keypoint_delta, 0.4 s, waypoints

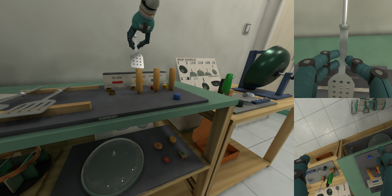R 295 -203 145, 1 100 -1, -100 1 0, 126, tips 0 -75 146, 12 74 147, -12 74 147. L -53 -76 548, -35 60 72, 93 14 34, 8, tips 0 12 145, 12 -13 146, -12 -13 146. Base. Camera 138, 0 35 94, 100 0 0

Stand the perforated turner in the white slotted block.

R500500500500500500500500500i500500500m500500500 L596518542483428535499429540t500483492i500513495m500513495 B500500500
